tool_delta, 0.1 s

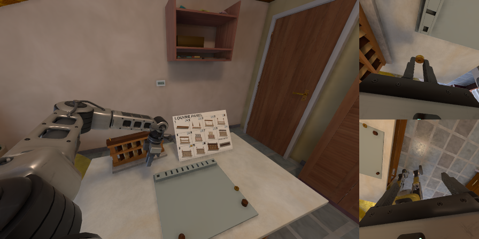R 347 172 -13, 0 100 0, 78 0 -63, 110. L -155 443 452, -32 94 -13, 36 -1 -93, 21. Base. Head 39 25. Camera 584, 0 42 91, 100 0 0

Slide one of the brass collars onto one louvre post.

R500500500 L471457482500500498494 B500500500
